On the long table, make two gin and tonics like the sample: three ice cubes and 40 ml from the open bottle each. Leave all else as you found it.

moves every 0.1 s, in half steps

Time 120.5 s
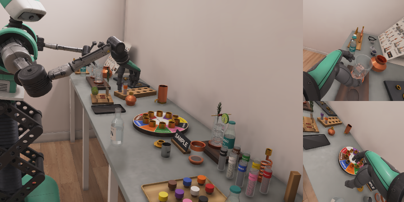C518 R482587561495600507559497581074t515502624i524591626m507591626r490540566l479539560e404571499 L394613798542573554579500439071t515497624i524411625m506411625r490460565l478461559e312569730

R515510424524518520500e478484479 L479442481502514506500t500488500i500512500m500512500
R516508425524518520500 L488440501503524508500t500498500i500501500m500501500
R517508424524518520500 L502434523505532511500t500490499i499505499m500505499r500500498l500500499
R515512424524518520500 L512430541506534513500t500499500i500503500m500503500r501500500l501500500
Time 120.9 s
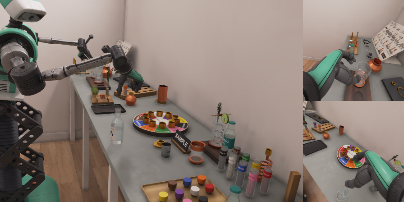C518 R485589543481594529572493569074t515502624i524591626m507591626r490540566l479539559e400570496 L390598796547574549568506427047t515484624i524422625m506421625r490460566l478461559e304562730

R511520426524518520500 L521432551506536513500t500497500
R506526429524518520500 L528436554506536513500t500492499i500505500m500505499r500500499l501500500
R502536433524516520500 L534442552506536513500t499500500i500501500m500501500r499500500l500500501
R499542437524516520500 L540444550508536511500t500501500i500499500
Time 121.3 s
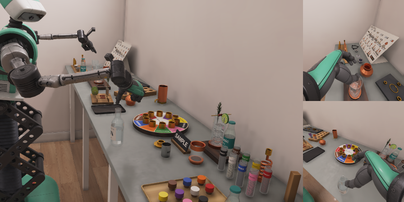C518 R487595528473583549581493558074t515502624i524591626m507591626r490540566l479539559e400572496 L396584807551577539545515412035t515477624i524428625m506427625r490460565l479461559e306562730

R497550441524518520500 L546444548508536511500m500498501r500500501
R494552446523518518500 L550448543506534513500e557502504
R490554451521516519500 L559450534506534513500
R488554459520516518500 L565452523508536511500
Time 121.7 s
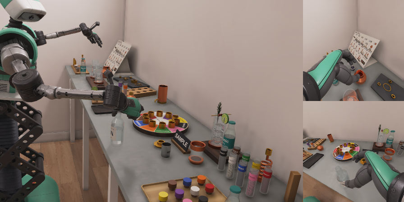C518 R485605517469568567589496545074t515502624i524591626m507591626r490540566l479539559e401577498 L407573816552581528518522404040t515481624i524425625m506425625r490460566l479461560e318562731

R489548471518514515500 L571460504508536511500
R488540484514510512500 L574468487508534511500
R491526501507504507500 L572474471508534511500
R493516510502502503500 L566482458506536513500
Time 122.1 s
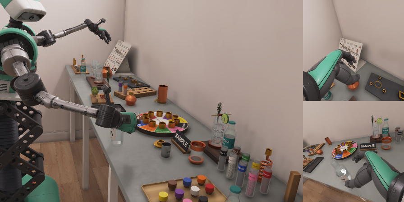C518 R483614513469557576593500538074t515502624i524591626m507591626r490540566l479539559e400581499 L422566814550584519490527404040t515481624i524425625m506425625r490460566l479461560e333560730

R496506508 L560490450506536513500
L554494442508536511500
L548500437506536513500
L541506434506534513500
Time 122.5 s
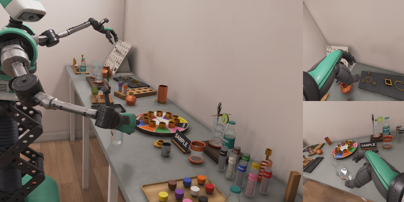C518 R482615514469557576593500537074t515502624i524591626m507591626r490540566l479539559e399581499 L434565801545589510461529413040t515481624i524425625m506425625r490460566l479461560e338560728

L534510430505534511500e497502502
L525514428505536511500
L515514428506536513500
L505520428505536514500
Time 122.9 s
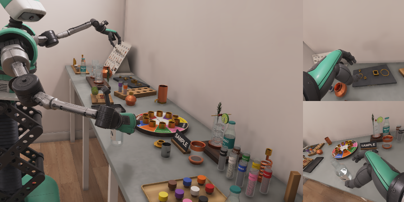C518 R482615514469557576593500537074t515502624i524591626m507591626r490540566l479539559e399581499 L440568785539592503437529428040t515481624i524425625m506425625r490460566l479461560e336561729

L494524429505536514500
L482528432505536514500
L471530438505536511500
L462530443504536512500
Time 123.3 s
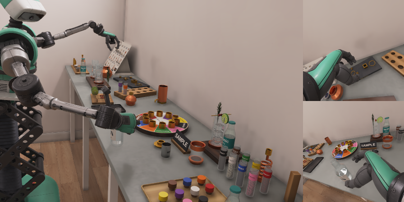C518 R482615514469557576593500537074t515502624i524591626m507591626r490540566l479539559e399581499 L437574770529596499418525449040t515481624i524425625m506425625r490460566l479461560e329564730

L456530448505536514500
L453528450505536514500
L451528451505534514500
L448526451505534514500
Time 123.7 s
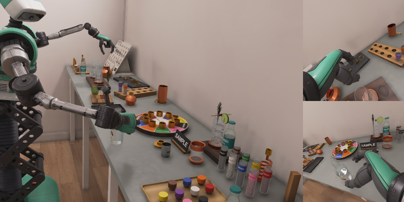C518 R482615514469557576593500537074t515502624i524591626m507591626r490540566l479539559e399581499 L427580759519598497405517473040t515481624i524425625m506425625r490460566l479461560e319564731

L449524448505536514500
L452520446504536512500
L457514442505536514500
L466506441505534514500
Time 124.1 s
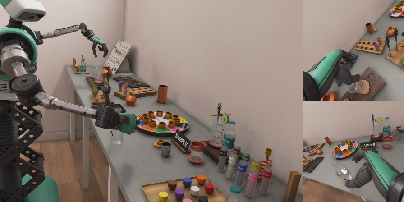C518 R482615514469557576593500537074t515502624i524591626m507591626r490540566l479539559e399581499 L417585748510599497401510497040t515481624i524425625m506425625r490460566l479461560e310562731

L481498442504530512500
L493494449504526509500e511494502
L502492462503520508500e518498502
L504490478501512504500
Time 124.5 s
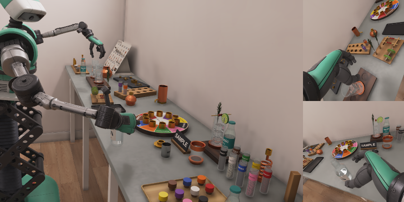C518 R482615514469557576593500537074t515502624i524591626m507591626r490540566l479539559e399581499 L414584736501600500402501520040t515481624i524425625m506425625r490460566l479461560e312561731

hold
L499498498
L500500500500500500500
hold
R499504506
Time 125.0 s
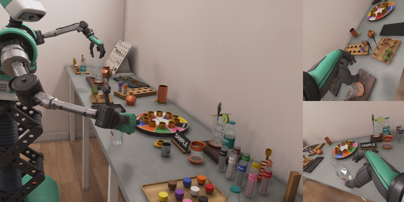C518 R482615514469557576593500537074t515502624i524591626m507591626r490540566l479539559e399581499 L414584734500600500403500523040t515481624i524425625m506425625r490460566l479461560e313562731

R499518520
R497530534502500499500e484512494
R491534543
R483536546500500500500
